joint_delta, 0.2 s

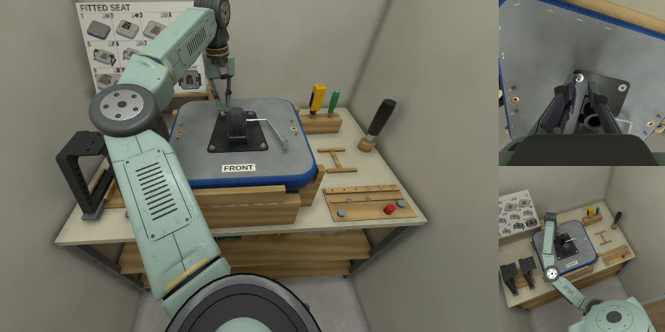R joints -35 108 85 58 77 102 141, 861 40 977, 2 -1 -100, 23 -97 1, 20. Torso joints 599. Base. Head -4 47. Camera 236 -5 1328, 68 -5 -73, -7 -100 0

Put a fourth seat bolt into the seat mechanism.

R518527481509481526500500 B500500500
